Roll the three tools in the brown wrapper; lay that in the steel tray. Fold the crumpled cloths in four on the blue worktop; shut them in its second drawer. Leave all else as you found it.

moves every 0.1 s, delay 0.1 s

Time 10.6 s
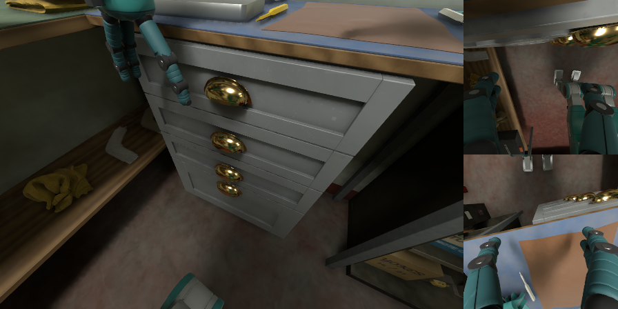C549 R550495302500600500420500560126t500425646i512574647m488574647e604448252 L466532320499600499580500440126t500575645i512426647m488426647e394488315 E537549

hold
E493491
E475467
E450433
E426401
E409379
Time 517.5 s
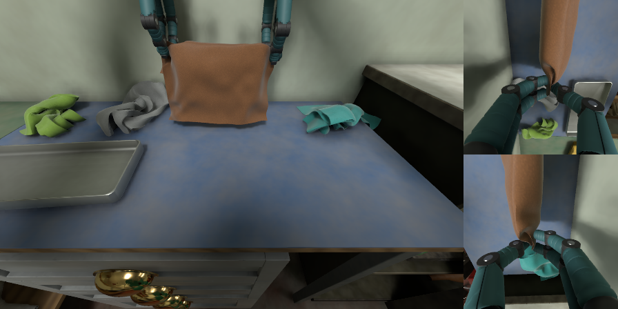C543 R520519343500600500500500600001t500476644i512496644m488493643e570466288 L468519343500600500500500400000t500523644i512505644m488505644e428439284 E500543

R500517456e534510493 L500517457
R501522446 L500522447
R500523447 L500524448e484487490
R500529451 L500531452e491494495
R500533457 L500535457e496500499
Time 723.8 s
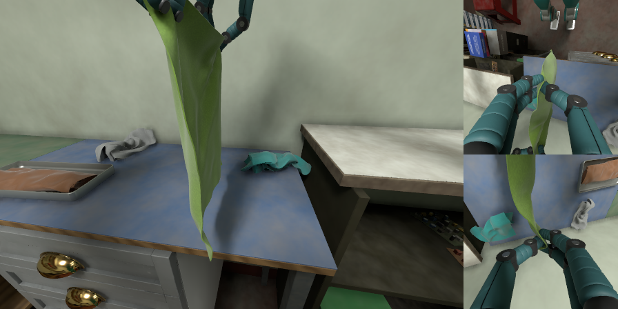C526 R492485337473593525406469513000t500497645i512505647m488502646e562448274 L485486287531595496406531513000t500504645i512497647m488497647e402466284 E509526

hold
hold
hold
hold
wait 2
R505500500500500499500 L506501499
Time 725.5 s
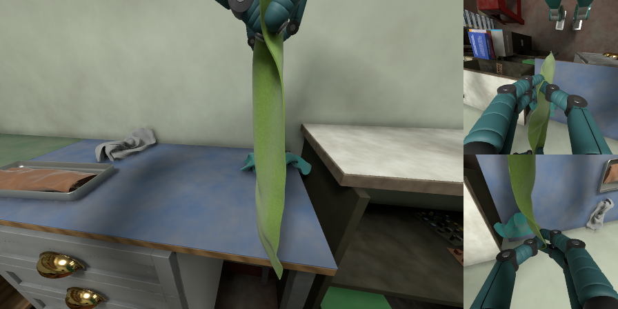C526 R516488334479595524404476513000t500498645i512505647m488502646e582448270 L509490284530595496406530513000t500505645i512497647m488497647e425466291 E509526

R526504496500500498500 L526505495
R526503496499500498500 L526505495
R526503496499500497500 L527505495
R526504495499500497500e517498490 L527506496
R526504495 L525505496
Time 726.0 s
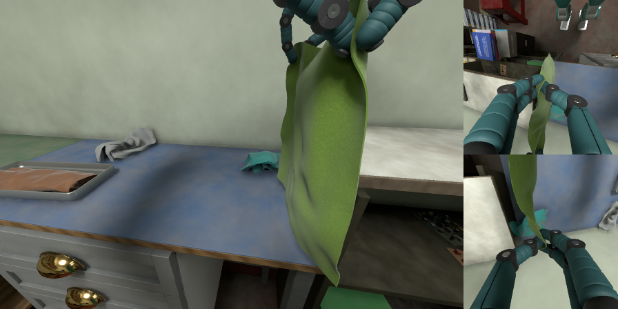C526 R529490332483596523403480514000t500498645i512505647m488502646e590449267 L522493281530595496406530513000t500505645i512497647m488497647e436466292 E509526

R521502497500500498500 L520504496
R514502498 L514503497
R506501499 L507501499
hold
hold
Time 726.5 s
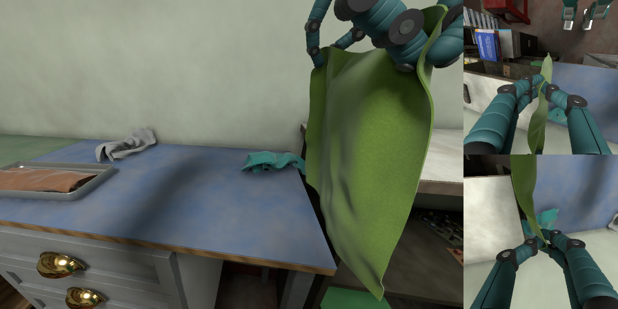C526 R538491330486596523402482514000t500498645i512505648m488502646e596449263 L531495280530595496406531513000t500505645i512497647m488497647e445466292 E509526

hold
hold
hold
hold
hold
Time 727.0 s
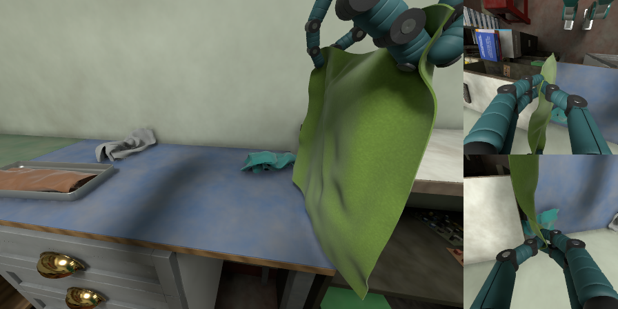C526 R538491330486596523402483514000t500498645i512505648m488502646e596449263 L531495280530595496406531513000t500505645i512497647m488497647e444466292 E509526

hold
hold
hold
hold
hold
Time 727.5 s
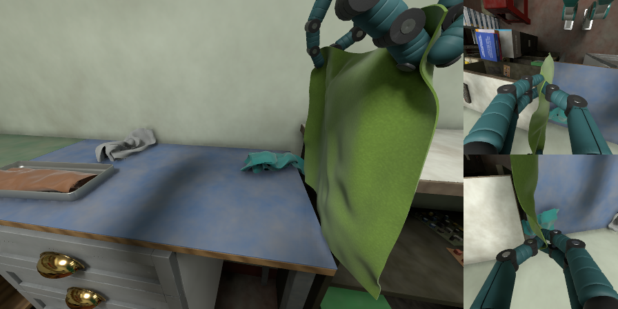C526 R538491330486596523402483514000t500498645i512505648m488502646e596449263 L531495280530595496406531513000t500504645i512497647m488497647e444466292 E509526

hold
hold
hold
hold
hold
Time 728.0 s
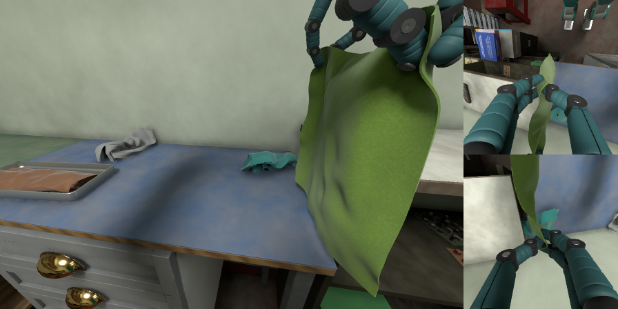C526 R538491330486596523402483514000t500498645i512505648m488502646e596449263 L531495280530595496406531513000t500504645i512496647m488497647e444466292 E509526

hold
hold
hold
hold
hold
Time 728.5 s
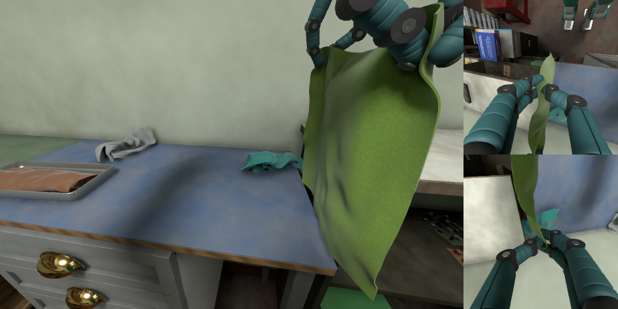C526 R538491330486596523402483514000t500498645i512505648m488502646e596449263 L531495280530595496406531513000t500504645i512496647m488497647e444466292 E509526

hold
hold
hold
hold
hold
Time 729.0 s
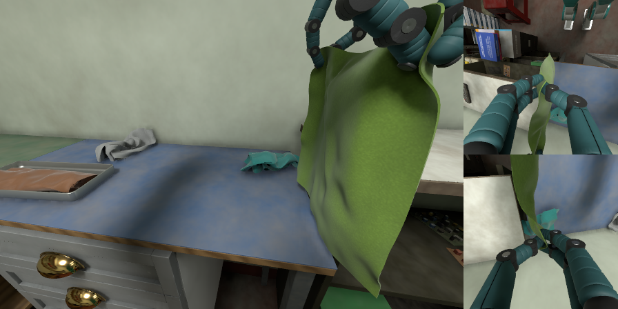C526 R538491330486596523402483514000t500498645i512505648m488502646e596449263 L531495280530595496406531513000t500504645i512496647m488497647e444466292 E509526

hold
hold
hold
hold
hold
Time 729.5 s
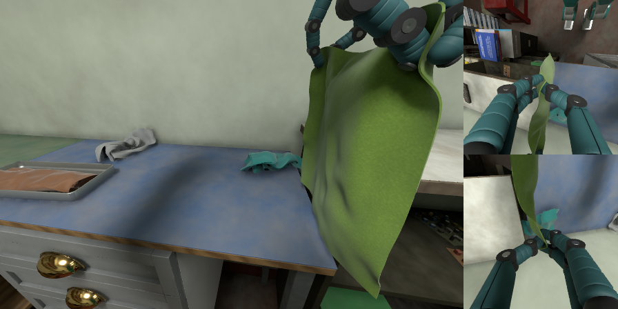C526 R538491330486596523402483514000t500498645i512505648m488502646e596449263 L531495280530595496406531513000t500504645i512496647m488497647e444466292 E509526

hold
hold
hold
hold
hold
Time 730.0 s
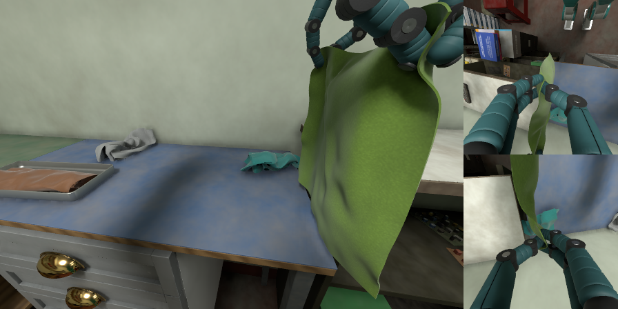C526 R538491330486596523402483514000t500498645i512505648m488502646e596449263 L531495280530595496406531513000t500504645i512496647m488497647e444466292 E509526

hold
hold
hold
hold
hold
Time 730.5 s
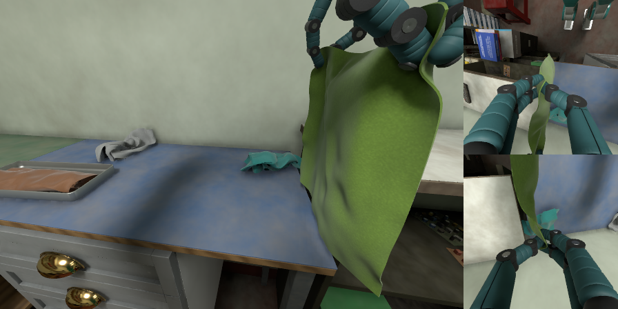C526 R538491330486596523402483514000t500498645i512505648m488502646e596449263 L531495280530595496406531513000t500504645i512496647m488497647e444466292 E509526

hold
hold
hold
hold
hold
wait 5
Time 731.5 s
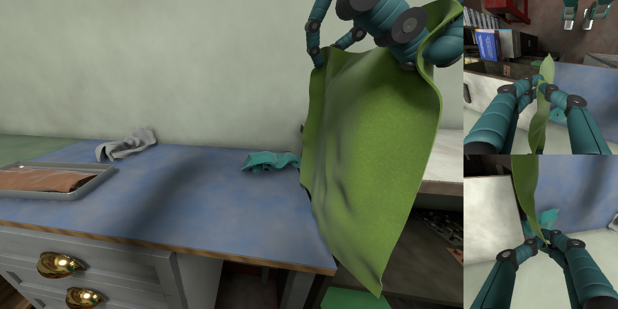C526 R538491330486596523402483514000t500498645i512505648m488502646e596449263 L531495280530595496406531513000t500504645i512496647m488498647e444466292 E509526

R479507505 L479507504
R458514510 L458514508
R448522512500500498500 L448521511
R450526512500500497500e457507519 L449526511
R454532511500500497500 L454531509
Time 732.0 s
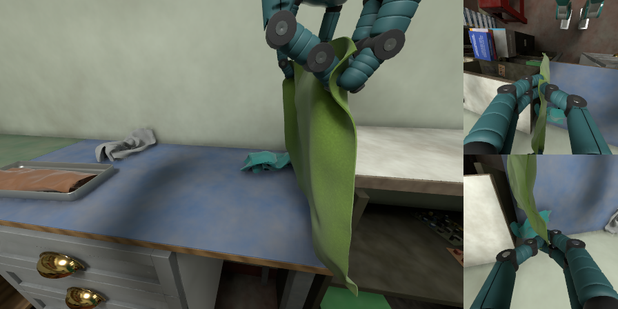C526 R524497334487597523402483514000t500498645i512505648m488502646e585452269 L517500283531595496406531513000t500504645i512496647m488498647e430471292 E509526

R457534510500500497500 L457534508
R458537510500500496500 L458536509
R459538510500499496500 L458537509
R460538508500499497500 L460537508
R462536506500500497500 L462536506500500501500
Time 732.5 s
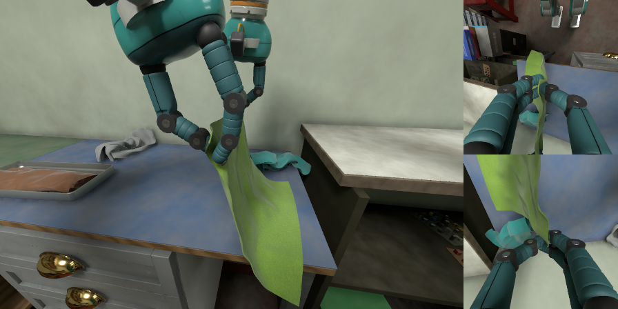C526 R498518339494598521401491513000t500498645i512505648m488502646e554462276 L491520287531595496406531513000t500504645i512496647m488498647e399485280 E509526

R465532505501500497500 L465533505
R468529505501500497500 L468528505
R473523505500500497500 L473522504
R478516504500500497500 L479516504
R487508503500500497500 L485510502
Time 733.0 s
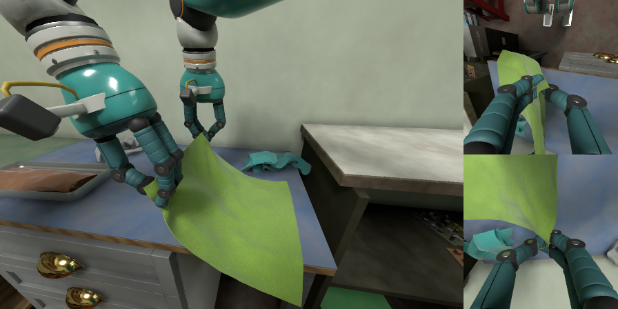C526 R482533342498598520401496513000t500498645i512505648m488502646e531470273 L475535289530595496406531513000t500504645i512497647m488498647e386489270 E509526

R495504500e459505480 L491506502
R499501500501500498500e480502489 L496502501
hold
hold
hold
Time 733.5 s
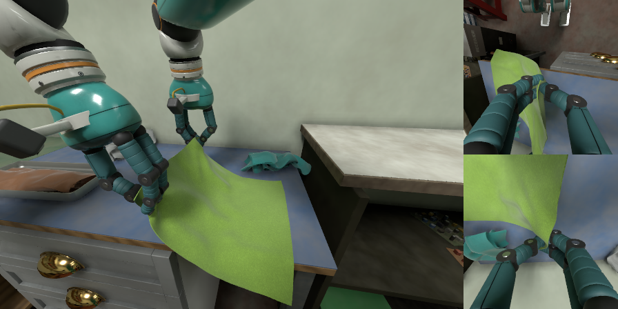C526 R479536342502598521401499513000t500498645i512505648m488502646e514473265 L470538290530595496406531513000t500503645i512497647m488498647e383489267 E509526

hold
hold
hold
hold
E499502
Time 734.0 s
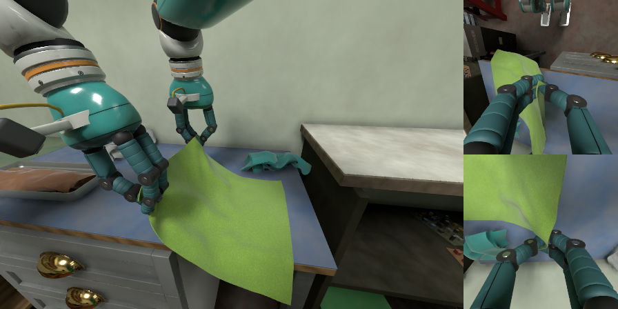C526 R479535342502598521401499513000t500498645i512505648m488502646e514473265 L470538290530595496406531513000t500503645i512497647m488498647e383489267 E509526

E490516
E476539
E466556
E467554
hold
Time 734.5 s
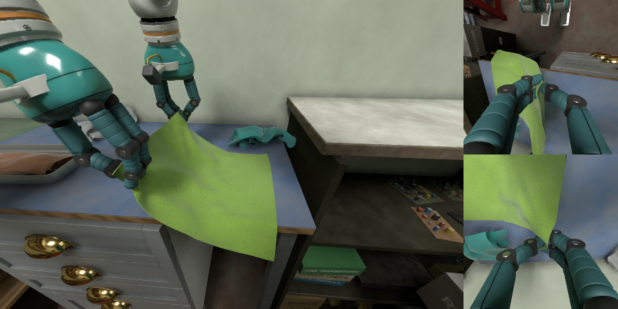C533 R472534344501598521400499507000t500498645i512505648m488502646e513471269 L467536292530595498405531507000t500503645i512497647m488498647e381488263 E503535

hold
hold
hold
hold
hold
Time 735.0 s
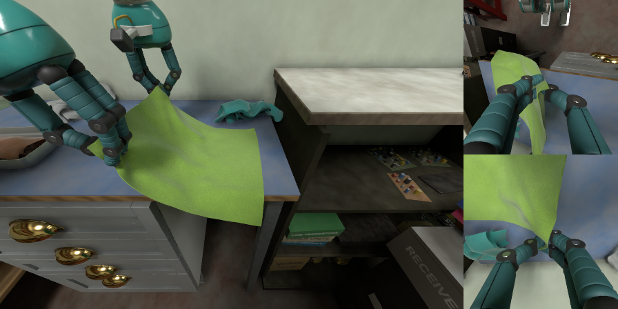C540 R462531343499598521400499500000t500498645i512505648m488502646e508469272 L461534291531595500405531500000t500503645i512496647m488498647e378485256 E500540

hold
hold
hold
hold
hold
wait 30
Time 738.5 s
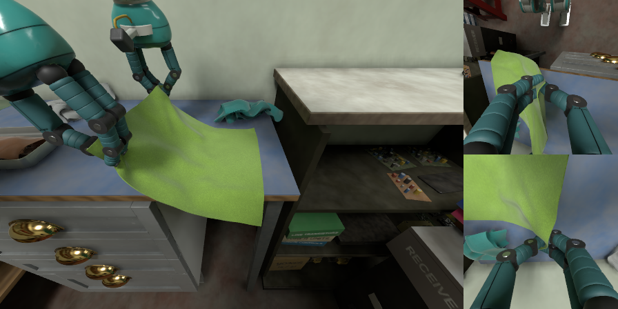C540 R462531343499598521400499500000t500498645i512505648m488502646e508469272 L461534291531595500405531500000t500503645i512496647m488498647e378485256 E500540

hold
hold
hold
hold
hold
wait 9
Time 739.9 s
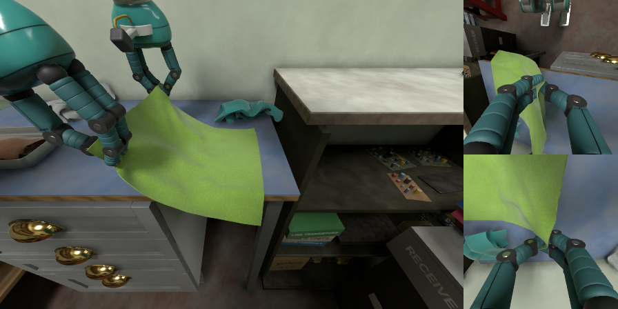C540 R462531343499598521400499500000t500498645i512505648m488502646e508469272 L461534291531595500405531500000t500503645i512496647m488498647e378485256 E500540

hold
hold
hold
hold
hold
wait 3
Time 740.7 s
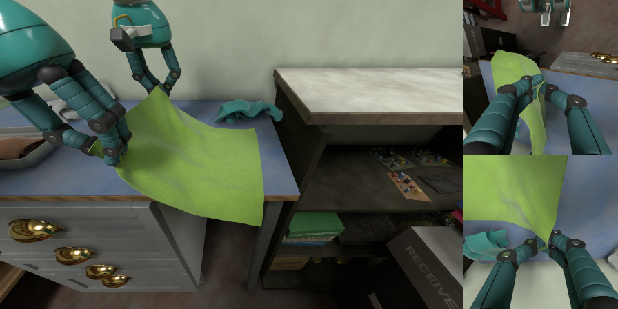C540 R462531343499598521400499500000t500498645i512505648m488502646e508469272 L461534291531595500405531500000t500503645i512496647m488498647e378485256 E500540

hold
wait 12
R502499501e519497514 L503499499500500501500
R506498500500500501500e539493527 L507497498499500502500
R514497498501501501500e547491529 L512494497497501503500
R518494498 L515492497497501505500
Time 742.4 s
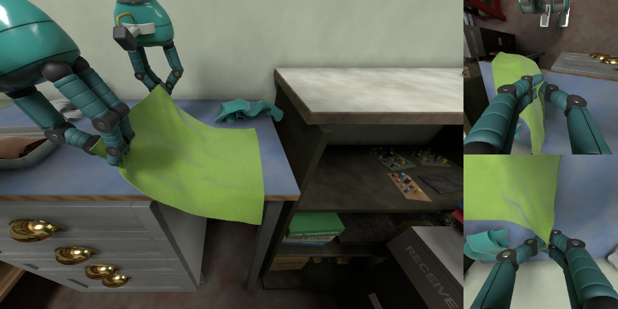C540 R465530343499598522400499500000t500498645i512505648m488502646e521466280 L464532290528596498404528500000t500503645i512496647m488498647e381485259 E500540

R518494498501500502500 L517492496497501505500
R517496498501500502500 L518493495496501505500
R518496498 L518494495496501505500
R518497498500500501500 L518495496496501506500
R519497499500500502500 L518497495496500506500
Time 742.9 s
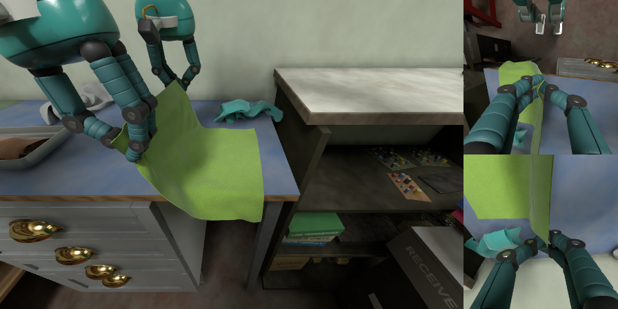C540 R474528342497597524400496501000t500498645i512505648m488502646e536464286 L472529288519598492402519500000t500503645i512496647m488498647e389485268 E500540

R519498499500500502500 L519498495496500506500
R519500499500500502500 L519499495496501506500
R518501500 L518500494495501506500
R518502500500500502500e522497502 L518502494495500506500
R518503501500500502500 L518504494496500506500
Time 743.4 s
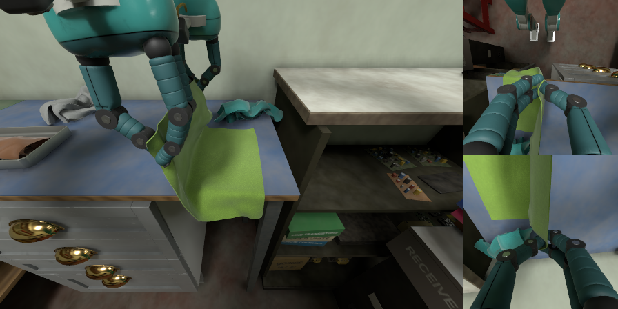C540 R483527341493597524400493500000t500498645i512505648m488502646e550463289 L481528285508598484400508500000t500503645i512496647m488498647e404484278 E500540

R519505501500500502500 L518506493496500506500
R519507502 L518507493495500506500e526493512
R518507503501500501500 L518508494495500506500e524487511
R517507503501500501500 L517509495496500505500e524493509
R517508504 L516510494497500505500
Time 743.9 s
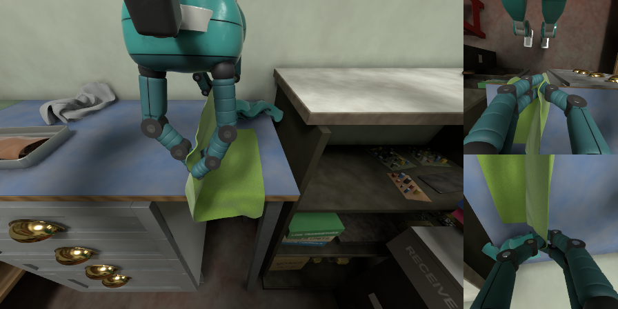C540 R492531340490597524401490500000t500498645i512505648m488502646e561464289 L491531284496597478400496499000t500503644i512496647m488498647e418481284 E500540

R516511504 L515512495499500505500
R515510505 L515512496500500504500
R515512505 L514513496499500504500
R512510505 L511511496499500503500
R508506505 L508508496499501502500
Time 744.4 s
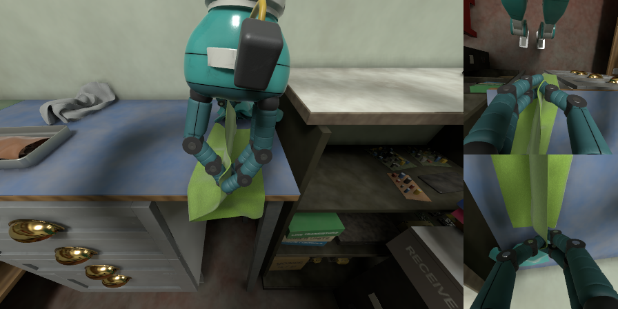C540 R500537340490597523401489500000t500498645i512505648m488502646e569466289 L498537283488596477401487499000t500503644i512496647m488498647e430482287 E500540

R505502505
L501502496499500500500
R502499505501500500500
hold
hold
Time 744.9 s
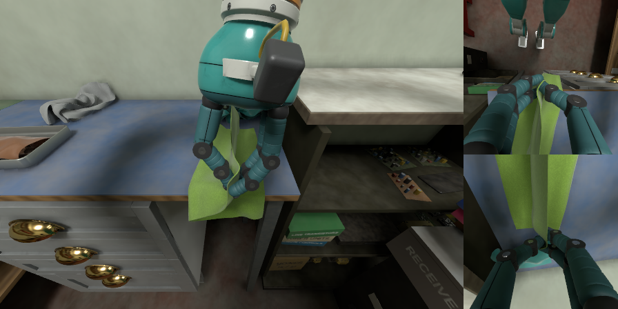C540 R502538340490597523401489500000t500498645i512505648m488502646e571467289 L500538283486596477401486500000t500503644i512496647m488498647e434482287 E500540

hold
hold
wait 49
Lt500481489
R501500505 L500502496
R502502504501500500500 L502504497499500501500
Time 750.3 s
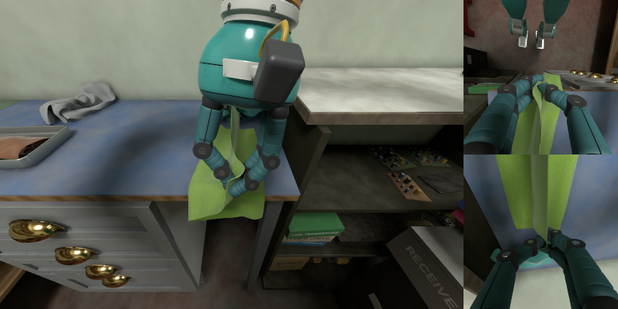C540 R502538340490597523401489500000t500498645i512505648m488502646e571467289 L500538283486596477401486500000t500503644i512497647m488498647e434482287 E500540

R504505504501500501500 L504507498
R507507503 L506509499499500502500
R507509502501500501500 L507511499499500503500
R507510502501500502500 L507511499499500503500
R507510502 L507511500500500503500
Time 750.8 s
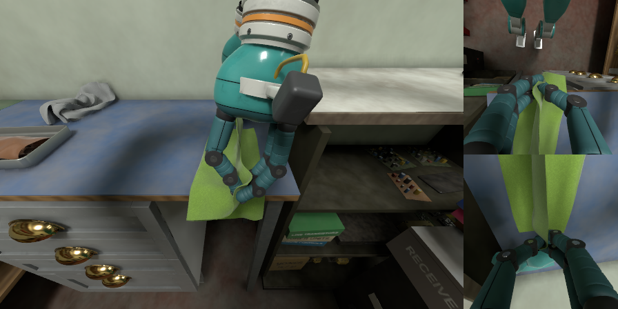C540 R504542339487596524401487500000t500498645i512505648m488502646e574470288 L503543284482595476402481500000t500503644i512496647m488498647e440484287 E500540

R507510501500500501500 L507512500500500503500
R506511501500500502500 L506512499500500503500
R505512501 L505513499500500503500
R504511501501500501500 L505513499500500502500
R504511501501500502500 L505513499500500502500
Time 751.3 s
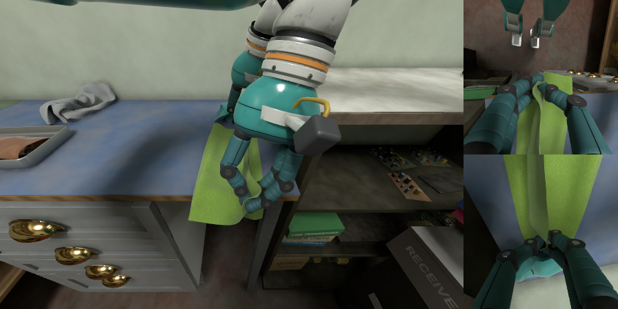C540 R507548339485596524401484501000t500498645i512505648m488502646e578474287 L506549284476594476403475500000t500503644i512496647m488498647e446487286 E500540

R504510501e504503498 L504511499500500502500
R503508501 L503509499499500502500
R502505501 L502506499
L501504499
R501504501
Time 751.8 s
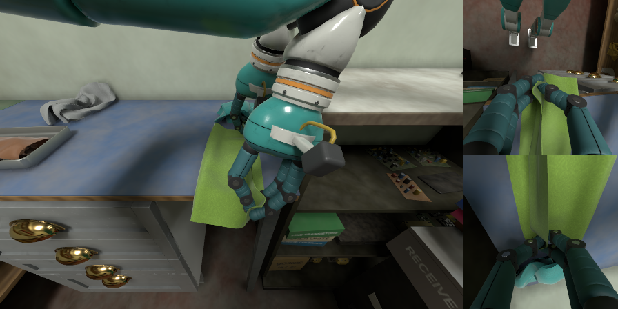C540 R508551339483596525401483501000t500498645i512505647m488501646e579475286 L507553284473593476404472500000t500503644i512496647m488498647e450488285 E500540

hold
hold
hold
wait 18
R501503501500499501500 L501501499500500502500e505496501
R502503501500499503500 L501501499501500505500e511491501
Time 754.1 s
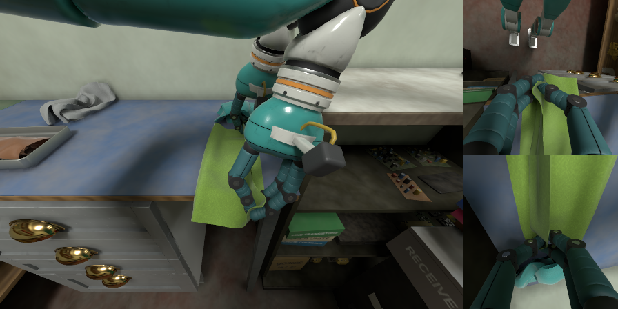C540 R508551339483595524402482500000t500498645i512505647m488501646e579475286 L507553284472593476404471500000t500503644i512496647m488498647e451487285 E500540

R502503500500500504500 L502501499501500508500e519487500
R503502500500501504500 L503500499501501511500e526485499
R502502501500500505500 L503501499501501512500e530485497
R502502501500500505500 L503501500501501512500e530487495
R502502501500500505500 L503500500501501512500e531488492
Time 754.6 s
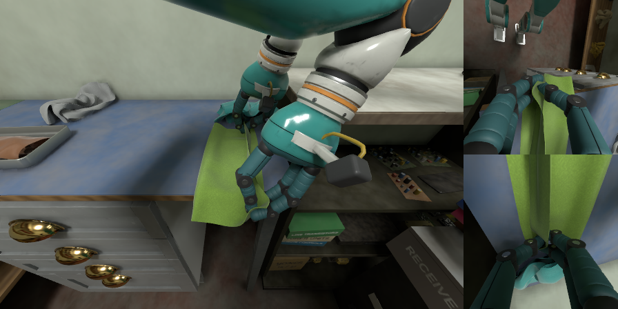C540 R509550339475594525403474500000t500498645i512505647m488501646e584476285 L508553284454586479412453500000t500503644i512496647m488498647e465480284 E500540

R502502500500500506500 L502501499501500512500e531491490
R502501500500500506500 L502501499502500512500e531494487
R501502500500500505500 L502502500502501512500
R501502500500500504500 L502502500501501509500e523502488
R500502500500500503500 L501502499500500506500
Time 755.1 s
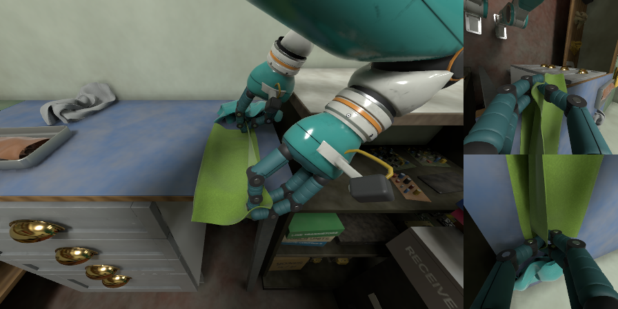C540 R510550339466591525406465500000t500498645i512505647m488501646e588478283 L509553284436575482424435500000t500503644i512496647m488497647e480478278 E500540

L501500500500500503500
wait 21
R500502500
hold
hold
hold
hold
hold
hold
hold
hold
hold
hold
hold
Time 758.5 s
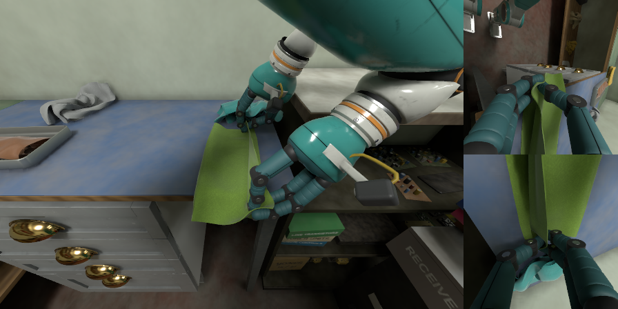C540 R510550339465591525407464500000t500498645i512505647m488501646e589478283 L509553284434573483425433500000t500503644i512496647m488497647e482478277 E500540

R501502500499500497500t500519489i500482491m500487493 L503500499500500499500t500483490i500517491m500516491
R502502501499500494500t500506494i500493495m500498497 L506499499t500495496i500506495m500505496
R502501501499499493500t500489499i500508498m500512500 L507499500500500498500t500511501i500490499m500489499
R502501501498499493500t500481500i500515499m500519501 L506499500500500498500t500519502i500483500m500482500
R502500501498500493500t500480502i500516500m500521502 L506499500500500498500t500521503i500483500m500481500
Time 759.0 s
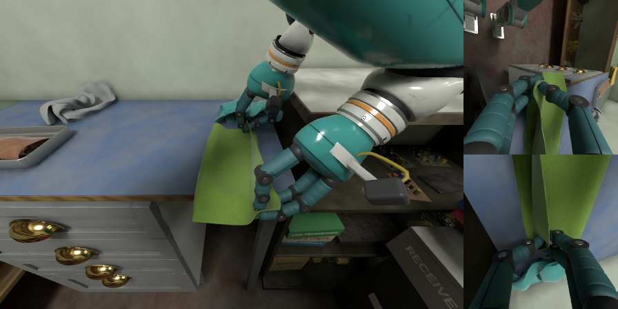C540 R511550339474594522404473500005t500489644i512511646m488510645e585477284 L512553284436575482424435500005t500511645i512489647m488489646e483478276 E500540

R502500500499500493500i500511501m500513501 L506499500500500497500t500513501i500489500m500488500
R503500500499500493500t500496501i500504501m500505501 L506499500500500497500t500504500i500496500m500496500
R504501500499500493500 L505498501501500497500
R503501500499499493500t500501500m500499500 L506499500500500497500t500499500
R503501501498499493500 L506499500500500497500
